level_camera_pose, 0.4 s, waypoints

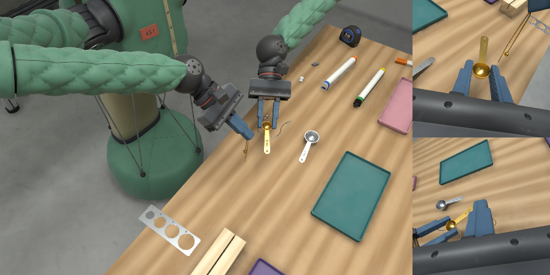R 106 630 505, 71 61 -35, -56 20 -80, 0. L 173 694 592, -8 54 -84, -100 0 9, 27. Camera 782, 1 79 62, 100 -1 0
R527657376571561465444520420000 L543673398492554416400500509027

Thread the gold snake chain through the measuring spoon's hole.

R526643376571561465444520420000 L538673401492554416401500510000
